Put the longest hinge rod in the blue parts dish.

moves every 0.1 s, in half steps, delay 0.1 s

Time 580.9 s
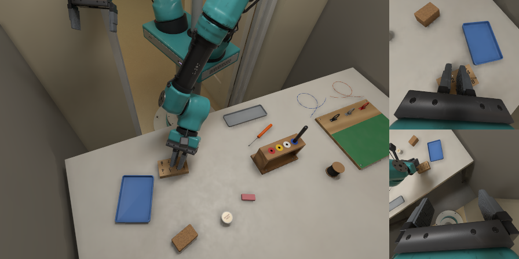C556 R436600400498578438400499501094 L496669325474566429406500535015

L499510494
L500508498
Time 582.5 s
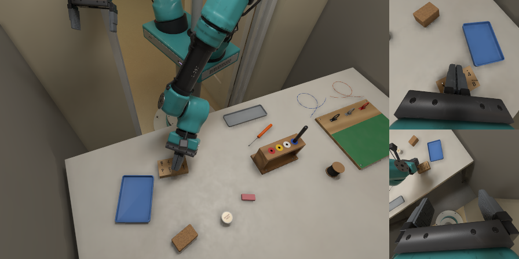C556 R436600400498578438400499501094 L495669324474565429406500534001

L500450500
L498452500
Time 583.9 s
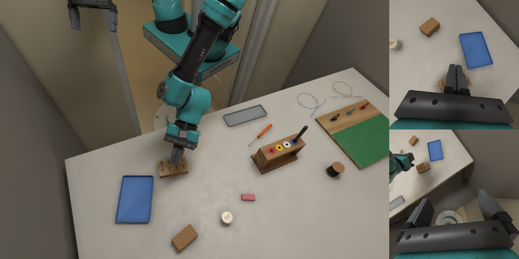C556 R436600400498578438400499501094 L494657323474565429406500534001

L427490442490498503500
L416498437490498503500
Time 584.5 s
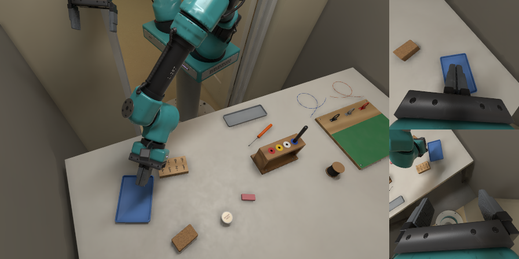C556 R436600400498578438400499501094 L470658305474557423406501533001

L467548476493498505500
L482546486
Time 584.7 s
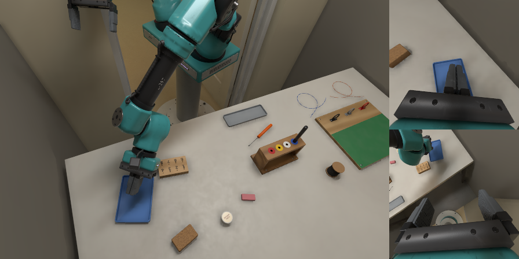C556 R436600400498578438400499501094 L464662300473555421405500532001

L493542495496500500500
L498532498
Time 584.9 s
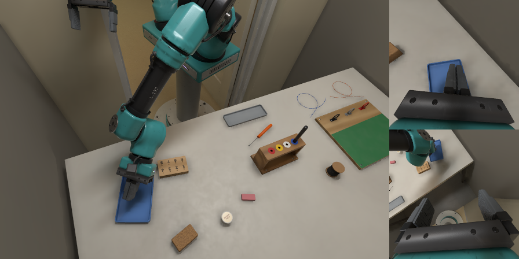C556 R436600400498578438400499501094 L462667298473553420405500532001

L500522500
hold
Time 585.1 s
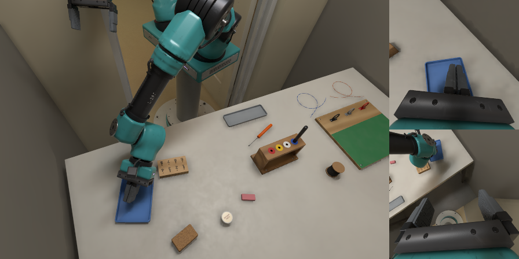C556 R436600400498578438400499501094 L462671298473552419405500532001

L500504500
hold
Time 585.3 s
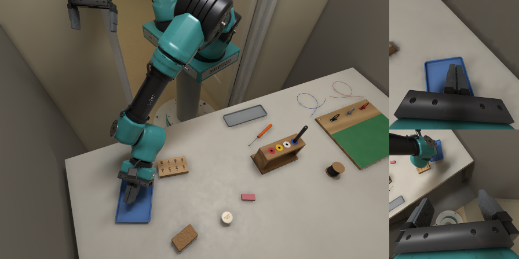C556 R436600400498578438400499501094 L462672298473552419405500532001

hold
L500502500500500500521
hold
L500502500
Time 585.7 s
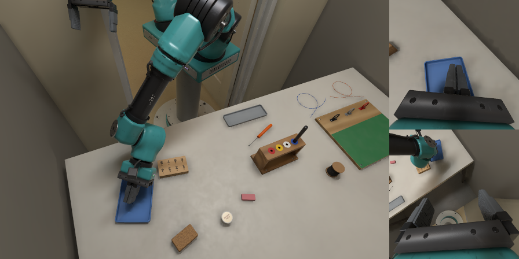C556 R436600400498578438400499501094 L462672298473552419405500532004

hold
hold
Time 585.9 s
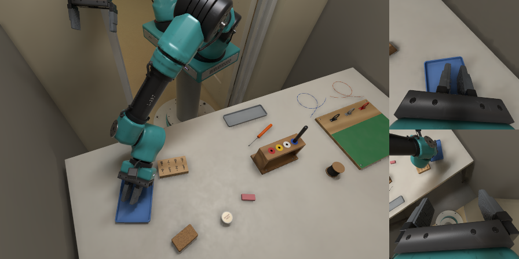C556 R436600400498578438400499501094 L462672298473552419405500532022

hold
L500492504500500500538
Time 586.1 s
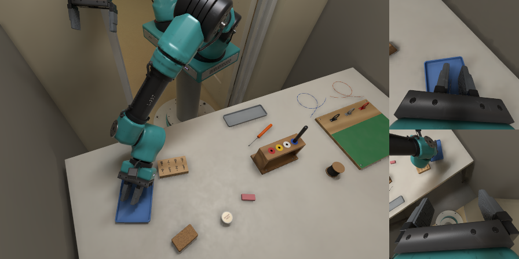C556 R436600400498578438400499501094 L462672298473552419405500532022

L503476508
L506456515
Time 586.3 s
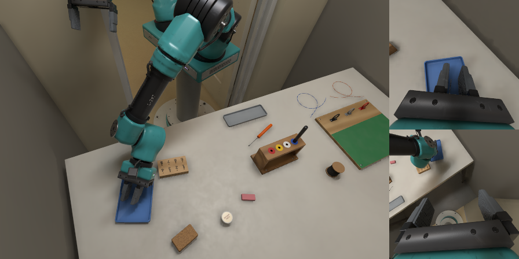C556 R436600400498578438400499501094 L462672299473552419405500532025

L509436527
L513426541
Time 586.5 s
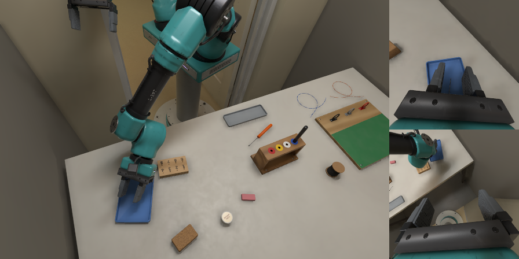C556 R436600400498578438400499501094 L462667300473552419405500532043

L516422549
L515434545
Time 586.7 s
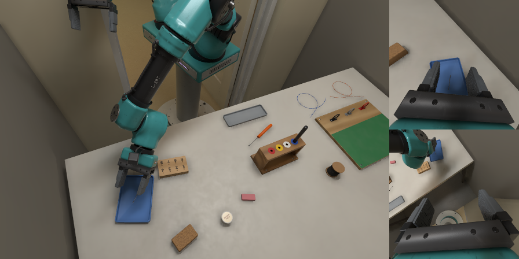C556 R436600400499578438400499501094 L464659305473552419405500532060

L512450535
L507472521
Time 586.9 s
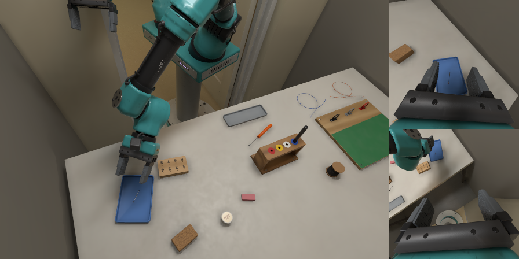C556 R436600400499578438400499501094 L466651310473552419405500532060

L501488508
L500498500
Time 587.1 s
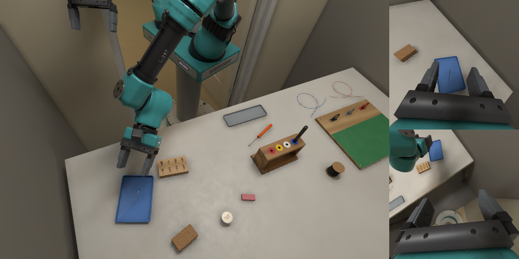C556 R436600400498578438400499501094 L466648312473552419405500532060

hold
hold
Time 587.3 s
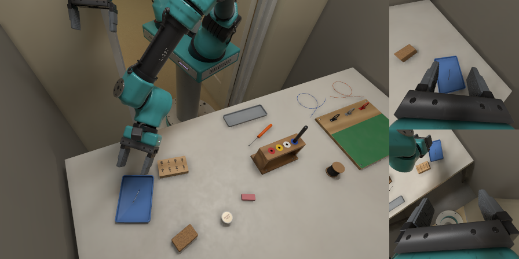C556 R436600400498578438400499501094 L466647313473552419405500532060

hold
hold
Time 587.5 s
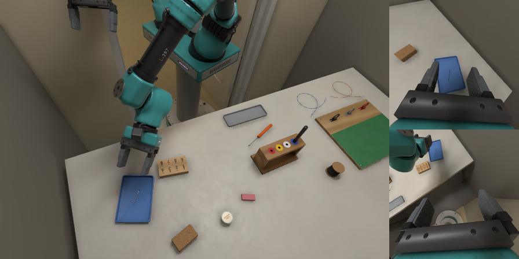C556 R436600400498578438400499501094 L466647313473552419405500532060

hold
hold
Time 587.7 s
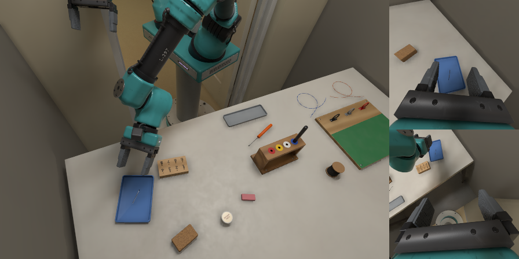C556 R436600400498578438400499501094 L466647312473552419405500532060

hold
hold
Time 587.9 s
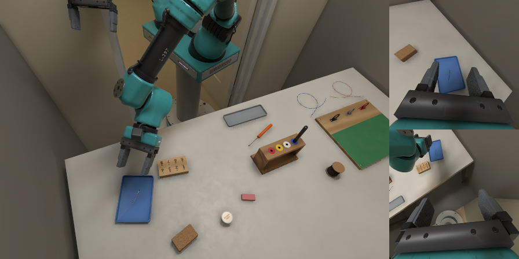C556 R436600400498578438400499501094 L466647312473552419405500532060

done
